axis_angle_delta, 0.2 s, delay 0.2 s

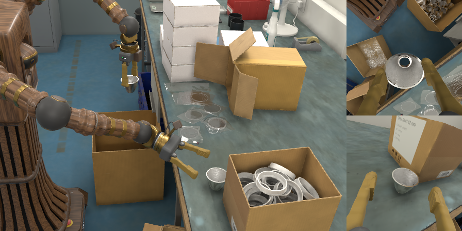R 704 -453 71, 83 -50 -26, -51 -86 0, 96. L 508 -10 139, 0 0 -100, 50 87 0, 63. Camera 463 -1392 870, 13 83 -54, 99 -13 4

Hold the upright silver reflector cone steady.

right position: 0.0 -0.1 0.1; rotation: -0.69 -0.15 -0.70 0.1
left position: 0.0 0.0 -3.7; gripper: 5.9
